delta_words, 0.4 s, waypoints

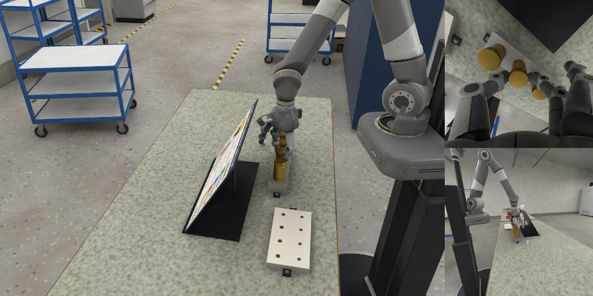R 195 739 1140, 0 100 0, -37 0 93, 33, tips 0 -30 176, 30 97 175, 0 26 178, -30 97 175. Base. Camera 854, -1 54 84, 100 2 0

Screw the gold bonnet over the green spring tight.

R left 1 up 2 away 1 ccw 1 open 1t500498500i500498501m500501500r500497501 B500500500
